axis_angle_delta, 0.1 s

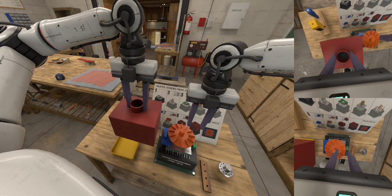R 457 -14 253, 0 -1 -100, 16 -99 1, 39. L 374 206 326, 1 0 -100, 20 -98 0, 54. Base. Camera 146 41 576, 70 38 -61, 47 -88 0

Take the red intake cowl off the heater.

right position: -1.5 2.8 -1.8; rotation: 0.24 0.14 0.96 1.8
left position: -1.6 4.6 -2.5; rotation: 0.52 0.85 0.10 0.5; gripper: 4.4
base: 0.0 0.0 0.0
